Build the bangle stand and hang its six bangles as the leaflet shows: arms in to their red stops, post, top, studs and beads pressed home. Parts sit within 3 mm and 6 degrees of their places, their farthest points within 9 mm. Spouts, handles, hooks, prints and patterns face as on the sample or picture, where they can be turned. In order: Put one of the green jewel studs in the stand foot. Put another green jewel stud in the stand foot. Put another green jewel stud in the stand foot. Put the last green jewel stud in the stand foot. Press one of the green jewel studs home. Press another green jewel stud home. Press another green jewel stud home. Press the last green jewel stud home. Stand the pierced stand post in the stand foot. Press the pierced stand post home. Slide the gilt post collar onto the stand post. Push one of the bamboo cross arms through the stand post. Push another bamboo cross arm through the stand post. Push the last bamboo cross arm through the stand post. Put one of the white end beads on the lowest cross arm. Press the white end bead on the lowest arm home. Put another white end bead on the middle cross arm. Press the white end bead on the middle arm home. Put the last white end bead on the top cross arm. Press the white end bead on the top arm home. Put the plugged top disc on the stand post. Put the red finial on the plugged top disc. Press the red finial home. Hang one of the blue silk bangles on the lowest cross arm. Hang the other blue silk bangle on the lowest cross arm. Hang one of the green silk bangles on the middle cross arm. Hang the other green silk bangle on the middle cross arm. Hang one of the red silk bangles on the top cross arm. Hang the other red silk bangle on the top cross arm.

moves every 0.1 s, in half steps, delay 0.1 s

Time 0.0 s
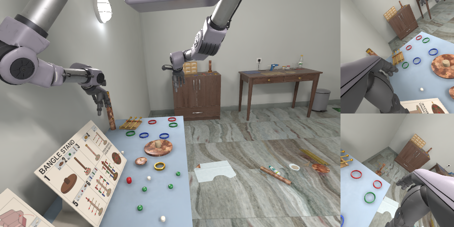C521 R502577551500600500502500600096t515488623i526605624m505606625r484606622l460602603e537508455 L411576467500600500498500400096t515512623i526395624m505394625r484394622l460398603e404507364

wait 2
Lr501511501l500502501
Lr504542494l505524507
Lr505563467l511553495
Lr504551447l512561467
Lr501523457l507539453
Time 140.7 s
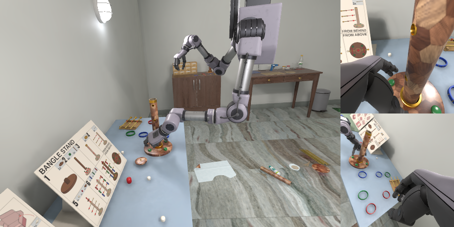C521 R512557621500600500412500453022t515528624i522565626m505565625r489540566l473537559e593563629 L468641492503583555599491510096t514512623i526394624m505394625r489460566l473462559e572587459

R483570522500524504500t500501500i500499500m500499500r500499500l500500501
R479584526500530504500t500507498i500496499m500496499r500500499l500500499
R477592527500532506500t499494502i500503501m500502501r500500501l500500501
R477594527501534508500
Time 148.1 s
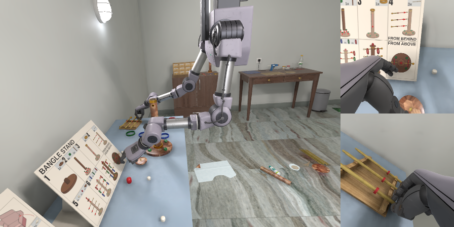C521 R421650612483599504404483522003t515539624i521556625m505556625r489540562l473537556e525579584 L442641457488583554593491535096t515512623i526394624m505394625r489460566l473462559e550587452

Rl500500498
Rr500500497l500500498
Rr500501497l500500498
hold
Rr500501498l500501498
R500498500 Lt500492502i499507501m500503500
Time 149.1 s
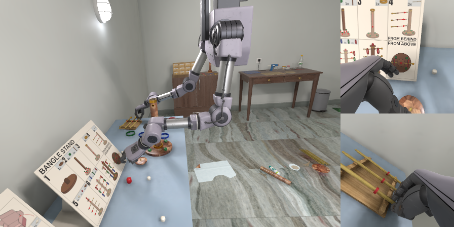C521 R421649612483599504404483522003t515539624i521556625m505556625r488542556l473539551e526580585 L442641457488583554593491535081t515499625i525406625m505401625r489460566l473462559e550587452

R483462485500492494500 Lt500490500i499511500m500511500
R470454471499488492500 Lt500489500i499511500m500511500
R457448460499482487500 Lt500489500i499511500m500511500
R451448456497480484500 Lt500490500i499511500m500511500
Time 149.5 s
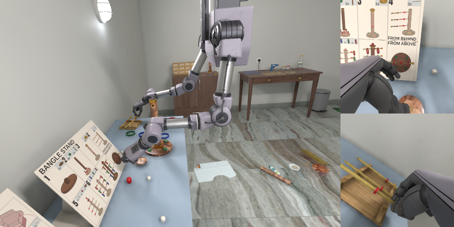C521 R417640608487599502402487515003t515539624i521556625m505556625r488543555l472540551e522578583 L441641457488583554593491535054t515486625i524420625m505415625r489460566l473462559e550587452

R448448455497478484500 Lt500491500i499511500m500511500
R457456460498482486500 Lt500491500i500505500m500511500
R472468470500488489500 Lt500497500i500505500m500510500
R485482485500492494500 Lt500497500i500503500m500505500
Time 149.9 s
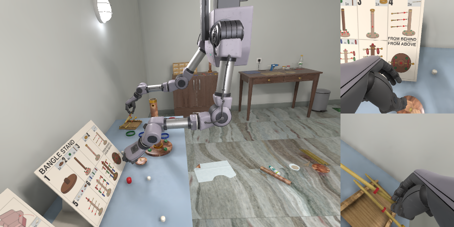C521 R407630599498600500400498501003t515539624i521556625m505556625r488543555l472540551e509570580 L441641457488583554593491535031t515475625i522431626m505429625r489460566l473462559e550587452

Li500502500m500501500
Lt501493498i500503499m500502499r500500499l500500499
R500502500 Lt500498500i500501500m500502500r500500501l500500501
Lt500497500i500502500m500502500r500500499l500501500
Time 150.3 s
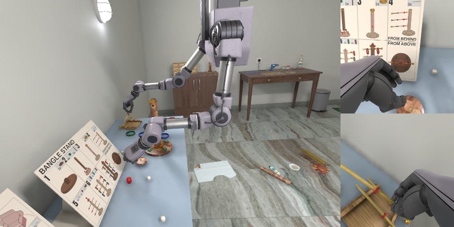C521 R406629598500600500400500498003t515539624i521556625m505556625r488543555l472540551e508569580 L442641457488583554593491535023t515471624i522434625m505433625r489460566l473462559e550587452

Lt500495499i500503499m500503499r500500498l500500499
Lt500501500i500499500m500500501r500501500l500499500 B498501500
Li500499500m500499500r500500501l500500501 B492505500
Lm500499501l500500501 B482510500
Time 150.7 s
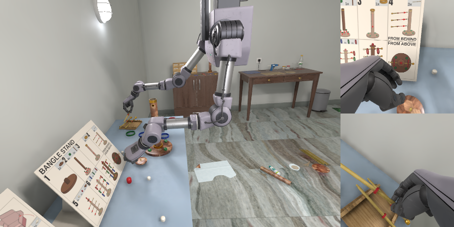C521 R406629597500600500400500498003t515539624i521556625m505556625r488543555l472540551e509569579 L442641457488583554593491535020t515469624i522435625m505435625r489460565l473462559e551587451

B472517500
B462523500
B454527500
B449530500
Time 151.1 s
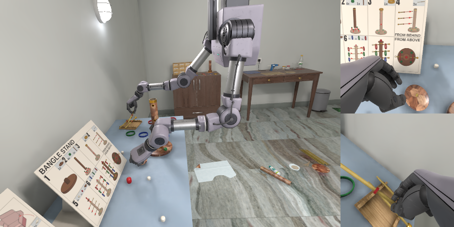C521 R420629589500600500400500498003t515539624i521556625m505556625r488543555l472540551e524569570 L455641449488583554593491535023t515472624i522434625m505434626r489460566l473462560e566587442

B445533500
B443534500
B444533501
B446531501
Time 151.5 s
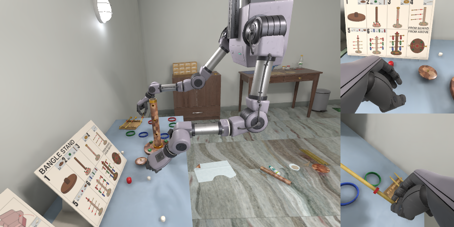C521 R443629575500600500400500498003t515539624i521556625m505556625r488543555l472540551e548569556 L478641434488583554593491535023t515472624i522434625m505434626r489460566l473462560e590587427

B451529500
R498498501 B459525500
B467520500
B476514500
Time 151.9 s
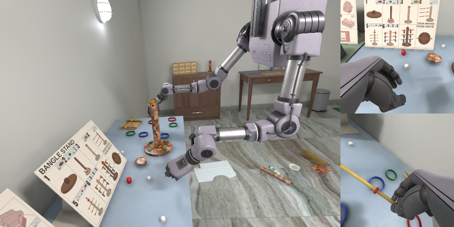C521 R463629562500600500400500498003t515539624i521556625m505556625r488543555l472540551e566569544 L499641422488583554593491535023t515472624i522434625m505434626r489460566l473462560e609587416

B486508500
hold
hold
hold
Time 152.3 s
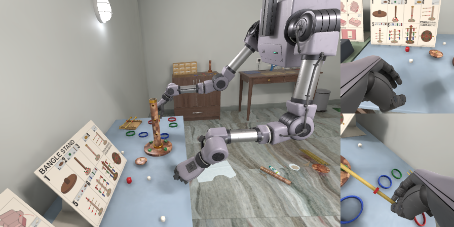C521 R468629559500600500400500498003t515539624i521556625m505556625r488543555l472540551e570569542 L504641419488583554593491535023t515472624i522434625m505434626r489460566l473462560e612587414

hold
hold
hold
hold
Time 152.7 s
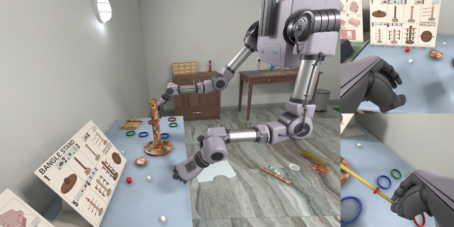C521 R468629559500600500400500498003t515539624i521556625m505556625r488543555l472540551e570569542 L503641419488583554593491535023t515472624i522434625m505434626r489460566l473462560e612587414

L497488508501504502500
L493474518501508502500
L483450536503514503500
L475430550504520505500
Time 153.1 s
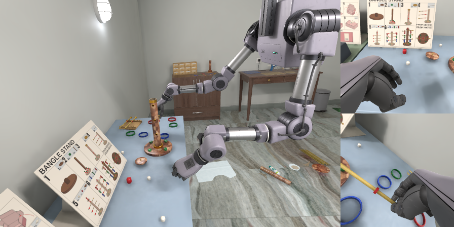C521 R468629559500600500400500498003t515539624i521556625m505556625r488543555l472540551e570569542 L502635423490583556595492530023t515472624i522434625m505434626r489460566l473462560e611587415

L474420557504524505500
L475416558506524504500
L473414559507524506500
L471416560507526506500
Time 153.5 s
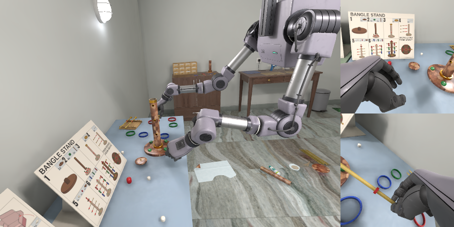C521 R468629559500600500400500498003t515539624i521556625m505556625r488543555l472540551e570569542 L496617436497580560599495512023t515472624i522434625m505434626r489460566l473462560e603586420

L472414562507526506500
L472414562505526507500
L472418562505526507500
Rt502514495i499490497l500501500 L471416564507526506500
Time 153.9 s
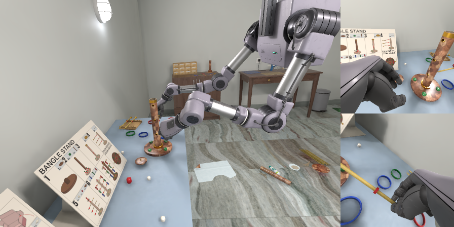C521 R468629559500600500400500498003t515539624i521556625m505556625r488543555l472540551e570569542 L491599450505578562600500493023t515472624i522434625m505434626r489460566l473462560e591582427

L471422564506526504500
L471422569507528506500
L466424573508530508500
L466430573507530506500
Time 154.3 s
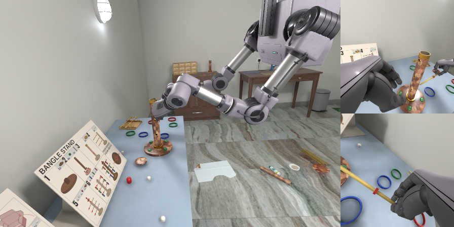C521 R468629559500600500400500498003t515538624i521556626m505556625r488543555l472540551e570569542 L484582464515575564596505472023t515472624i522434625m505434626r489460566l473462560e576575434

L466436578507530506500
L463444583508532508500
L461460588508534509500
L461474588508534509500
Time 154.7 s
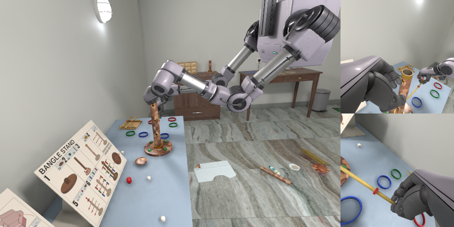C521 R468629559500600500400500498003t515538624i521556626m505556625r488543555l472540551e570569542 L477570482526573563586512450023t515472624i522434625m505434626r489460566l473462560e562562440

L460492586508534508500
L463506581508532508500
L472514562505524507500
L483514537502514506500
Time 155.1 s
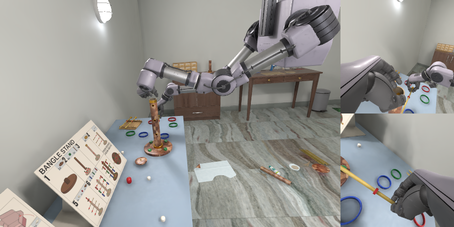C521 R468629559500600500400500498003t515538624i521556626m505556625r488543555l472540551e570569542 L470570499537572559571519432023t515472624i522434625m505434626r489460566l473462560e548543444

L492510517
L496506506
hold
hold
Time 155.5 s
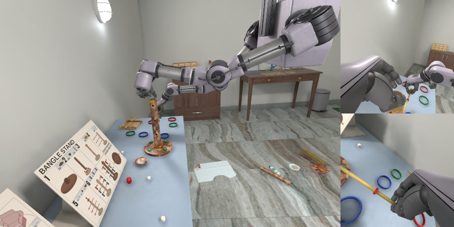C521 R468629559500600500400500498003t515538624i521556626m505556625r488543555l472540551e570569542 L469571501538572558569520431023t515472624i522434625m505434626r489460566l473462560e546538444

L500500500500500500500
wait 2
R501500497 L499504498
R500500494498500501500 L499508498
R499500487 L499514498
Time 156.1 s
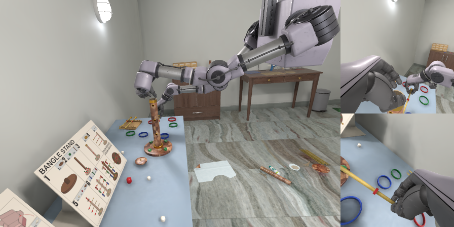C521 R468629559500600500400500498003t515538624i521556626m505556625r488543555l472540551e570570542 L469572501538572558569520431023t515472624i522434625m505434626r489460566l473462560e546538444

R499500487497502499500 L499516498
R501500487497502499500 L502516499
R499500487 L504514500
R501500491498500501500 L506516500
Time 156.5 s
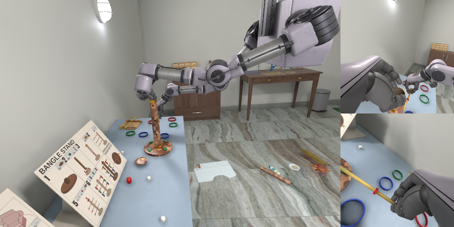C521 R468629556500600498400500499003t515538624i521556626m505556625r488543555l472540551e570570540 L469574501538572559569520431023t515472624i522434625m505435625r489460566l473462560e546538443

R502500495 L508520499
L509522501
R502502499 L509524501499500498500
hold
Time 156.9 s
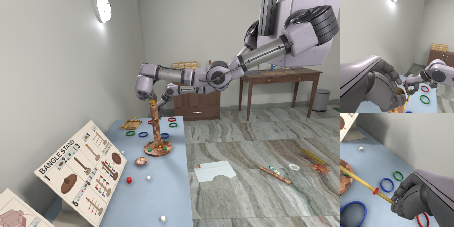C521 R468628555500600498400500499003t515538624i521556626m505556625r488543555l472540551e570570540 L469574501537572559569521431022t516471624i522434625m505434625r489460566l473462560e546539443

Rt503514495i499489495 Lt498501501m500499501
hold
Lt497502501
L509522501
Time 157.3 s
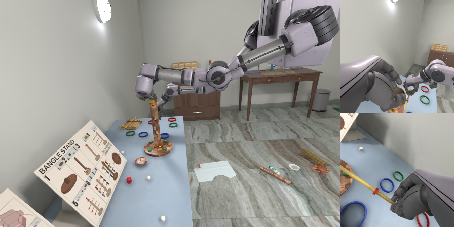C521 R467629555500600497400500499003t515538624i521555625m505556625r488543555l472540551e570570540 L469574501537572559569522431022t517471624i522434625m505434625r489460566l473462560e546539443

hold
R505502502 Lt496503500m500500501
R507502501
Lt496504500
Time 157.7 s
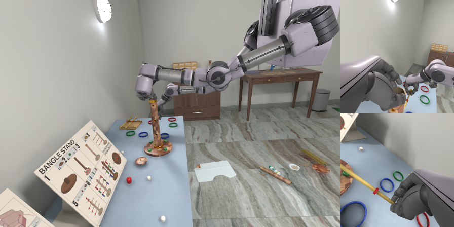C521 R468629555500600497400500499003t515538624i521555625m505556625r488543555l472540551e570570540 L469574501537572559569522431022t516471624i522434625m505434625r489460566l473462560e546539443

hold
R503500501
Lt495504501
hold
Lm500499502
hold
R504502498502500499500 Lt494505501
R504502498504500498500
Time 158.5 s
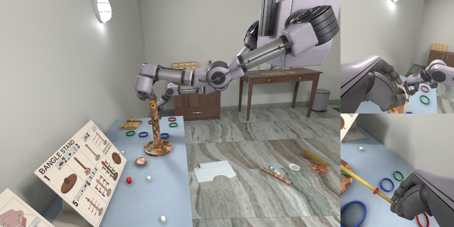C521 R468629555500600498400500499003t515538624i521555625m505556625r488543555l472540551e570570540 L469574501537572559569522431022t516472625i522434625m505435625r489460566l473462560e546539443

R503502497
R502502495503500501500
R503502492 Lt493505500
R504502490
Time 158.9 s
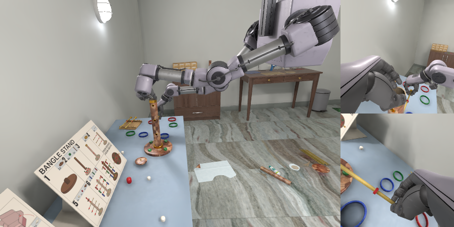C521 R468629554500600500400500499003t515538624i521555625m505556625r488543555l472540551e571570539 L469574501537572559569521431022t516471625i522434625m505435625r489460566l473462560e546539443

R504500490t501515495i499491497
R503500492 Lm500498501
R505502496
R504502498 Lt493506500
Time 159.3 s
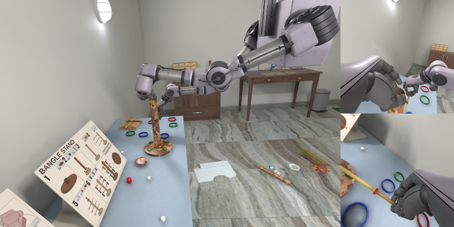C521 R468628553500600500400500499003t514538624i521555626m505556625r488543555l472540551e571571538 L469574501537572559569521431022t516471624i522434625m505435625r489460566l473462560e547539443

hold
Lt492506500
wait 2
R504502505 Lm500497502
R503502512 Lt492506501
R504502520
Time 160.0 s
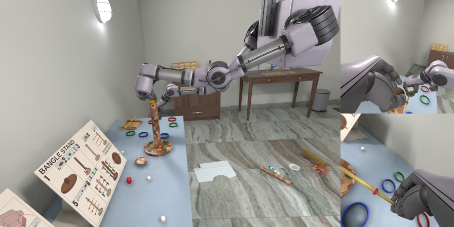C521 R468629553500600500400500499003t514538624i521555626m505556625r488543555l472540551e571571538 L469574501537572559569521431022t516472624i522434625m505435625r489460566l473462560e547540443

R503500527
R503502523 Lt491507501
R503502516
R504502509
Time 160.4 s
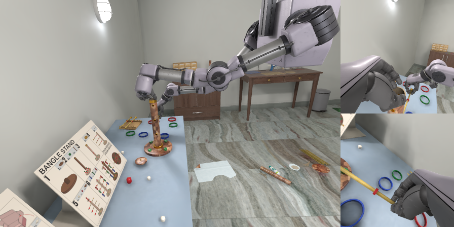C521 R468629558500600500400500499003t514538624i521555626m505556625r488543555l472540551e570570541 L469574501537572559569521431022t516471624i522434625m505435625r489460566l473462560e547539443

Lm500497501
hold
Lm500496501
Lt490508500
hold
Lt490509500
R504502498t503515495i499490496m500495498
hold
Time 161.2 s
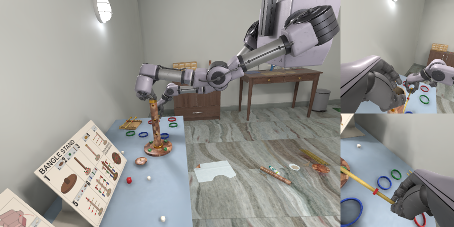C521 R468629558500600500400500499003t514538624i521555626m505556625r488543555l472540551e570570541 L469574501537572559569521431022t516471624i522434625m505434625r489460566l473462560e546539443

Lt490509500
hold
Lt490510500
Lt493507500m500497501
R504502498 Lt498498500i500502500m500501500r500500499l500500499
R504502494 Lt500493499i500504499m500503499r500500497l500500497
R502502490500502500500 L508522499t500490498i500505499m500505499
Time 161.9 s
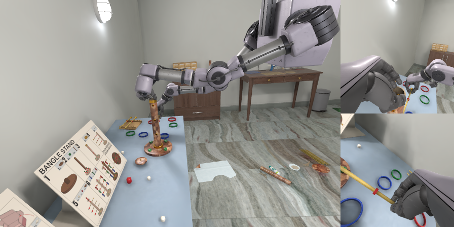C521 R468629558500600500400500499003t515538624i521555625m505556625r488543555l472540551e570570541 L469574501537572559569521431021t516471624i522436625m505434624r489460565l473462559e547539443

R502500490 Lr500500497
R502500490 Lr500500497l500500498
R502500488499502498500 Lt496508502i500495501m500496502r500500503l500500503
R501500487 Lt494512503
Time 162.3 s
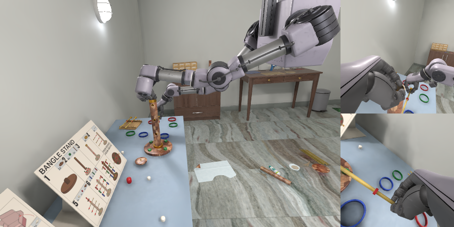C521 R468629555500600500400500500003t515538624i521555625m505556625r488543555l472540551e571570539 L470576500538572559569520431010t520463622i522439624m505438624r489460562l473462557e547540443

R501500487 Lt493513503
R502500490 Lt492512503
R503500492 Lt492511503m500494502
R502500495 Lt491512502
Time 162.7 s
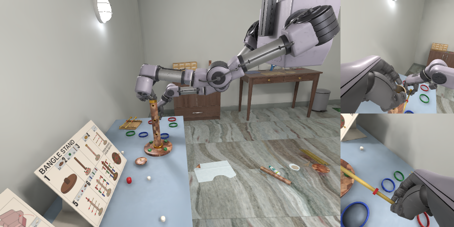C521 R468628553500600500400500501003t515538624i521555625m505556625r488543555l472540551e571571538 L469575500538572559569520431018t518469624i522434625m505438624r489460566l473462560e546539443

R503502497 Lt491512502m500493502
Lt490513502
Lm500492502
Lt489514501
Lt488515501m500491502
R503502497t503519493i499488495m500492496 Lm500490502
R502502495t503520492 Lt488516501m500490503
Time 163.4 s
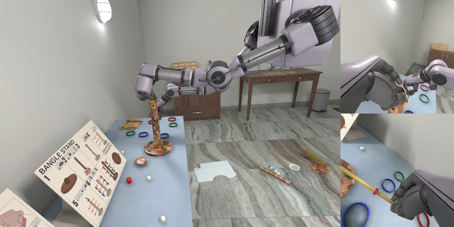C521 R468628552500600500400500501003t514538624i521555625m505556625r488543555l472540551e571571537 L469575500538572558569520431019t517469624i522434625m505437624r489460566l473462560e546539443

R503502492t504521492i499487495 Lt488516501m500491503
R503502488m500492496
R503502481500500500500
R503502477
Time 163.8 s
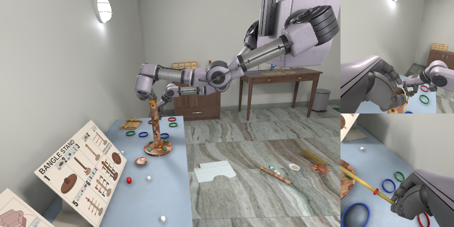C521 R468628551500600500400500501002t514538624i521555626m505556625r488543555l472540551e571571536 L469574501538572559569520431022t516471624i522434625m505434625r489460566l473462560e546539443

R504502472500500500500 Lt488515500
R503502466
R503502455
R503502445 Lm500492503
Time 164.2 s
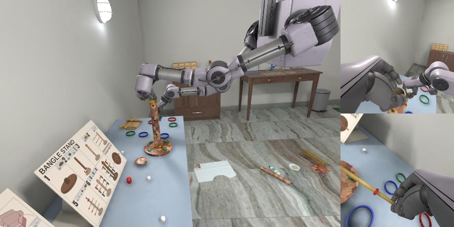C521 R468628546500600501400500501002t514538624i521555626m505556625r488543555l472540551e571571532 L469574501538572559569520431023t515472624i522434625m505434625r489460566l473462560e546539443

R504502438
R504504438
R504504438
R504502438
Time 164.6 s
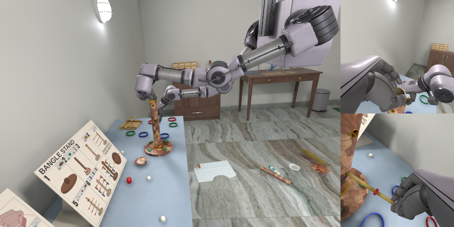C521 R468628535500600501400500501002t514538624i521555626m505556625r488543555l472540551e572571525 L469574501537572559569521431023t515472624i522434625m505435625r489460566l473462560e546539443

R504502438
R506504441
R505504450
R504502459 Lt487515500
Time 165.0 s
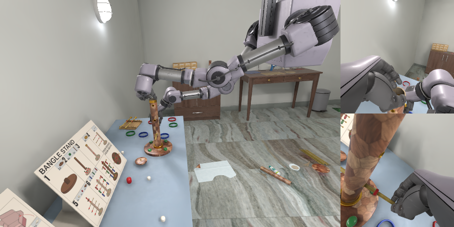C521 R468628524500600501400500501002t514538624i521555626m505556625r488543555l472540551e572570519 L469574501537572559569520431023t515472624i522434625m505435625r489460566l473462560e546539443

R504502472 Lm500491504
R504502479
hold
hold
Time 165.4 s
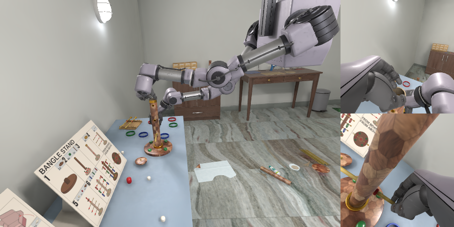C521 R468628520500600501400500501002t513538624i521555626m505556625r488543555l472540551e572570517 L469574501537572559570521431023t515473624i522434625m505435625r489460566l473462560e546539443

R504502494t506521492i499487494 Lm500490503
R504502498t505516494i499490496m500494497 Lm500489503
Rt501505498i500497499m500498499
Rt499500500i500501500m500501500
Rt499500500
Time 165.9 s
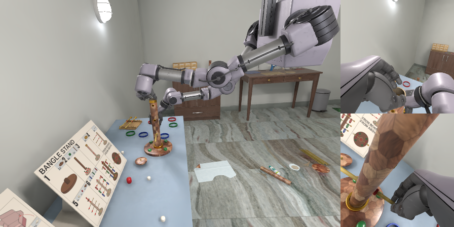C521 R468628520500600500400500501004t514537624i521555626m505556625r488543555l472540551e572570517 L469574501537572559570521431023t515472624i522434625m505435625r489460566l473462560e547539443

Rt500499500i500501500m500501500 Lt487514501
Ri500501500m500501500
Rt501498500i500503500m500503500 Lm500489503
Rt501494499i501507500m500507500r500499503l500499502
Rt501494500r500497506l501498505 Lm500490503
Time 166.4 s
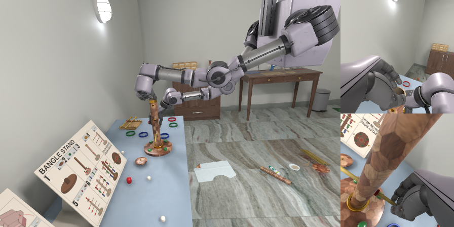C521 R468628520500600500400500501009t513535625i521558626m505559625r488543555l472540551e572570517 L469574501537572559569520431022t515471625i522434625m505434626r489460566l473462560e546539443

Rt501496500r500497507l501497505
Rr500498506l500498505 Lt487516500
Rr500500505l500499504
Rl500500503
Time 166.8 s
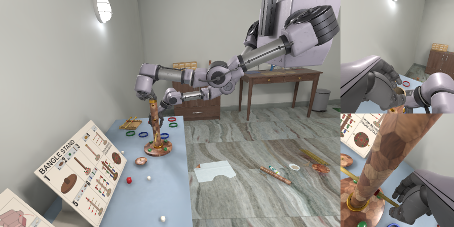C521 R468628520500600500400500501019t514530624i522564626m505564625r489540563l473537557e572570517 L469574501538572559569520431022t515471625i522434625m505434626r489460566l473462560e546539443

hold
Rr500500501 Lt487516499m500491503
R503496501
R503488501 Lt487516499
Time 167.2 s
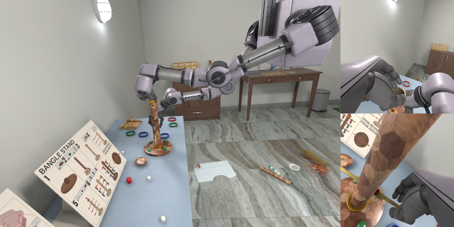C521 R468628520500600500400500501020t514530624i522564626m505564625r489540566l473537559e572570517 L469574501537572559569521431023t515472624i522434625m505434625r489460566l473462560e546539443

R500476506501502502500 L508520499
R501470517502504504500 L504514500t500501500
R500468541500510506500 L500502500t509490501
R504474566500514511500 L498486501t511487501
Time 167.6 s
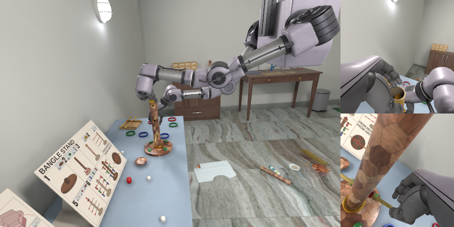C521 R468622524497600501400497505020t514530624i522564626m505564625r489540566l473537559e574571518 L469574500537572559569521431035t507483624i522434625m505431626r489460566l473462560e546539443

R513488581501516513500 L497464503m500494502
R524504588503516512500 L497442503m500505498
R532520586503516512500 L500432500t502497499m500508497
R538528584501514513500 L502432499
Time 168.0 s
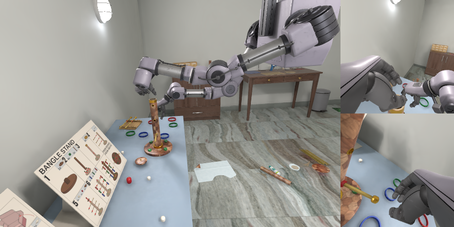C521 R472622542488599503402488516020t514530624i522564626m505564625r489540566l473537559e581577527 L469564501538572559569520431026t514473625i522434625m505430627r489460566l473462560e546538444

R540536583501510508500 L500446500t501499500m500504499
R540538583502506506500 L500464500
R536538580 L500484500
R537542578
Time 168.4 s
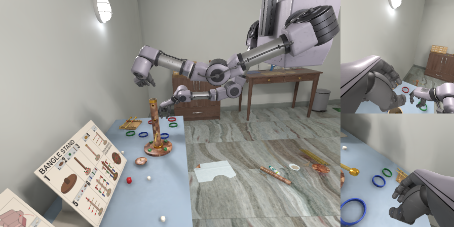C521 R480630560484599504404483521020t514530624i522564626m505564625r489540566l473537559e591582538 L469555501538572559569520431023t515472625i522434625m505434626r489460566l473462560e546537445

R534542575
R528538566
R519526551
R511518532
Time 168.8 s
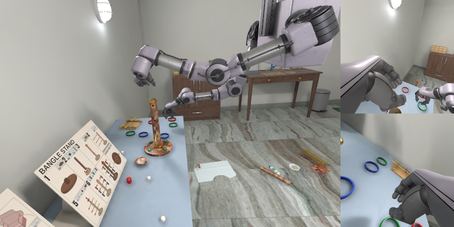C521 R486637574484599504404483521020t514530624i522564626m505564625r489540566l473537559e595582548 L469555501538572559569520431023t515472625i522434625m505434626r489460566l473462560e546537445

R506508515
hold
hold
hold
hold
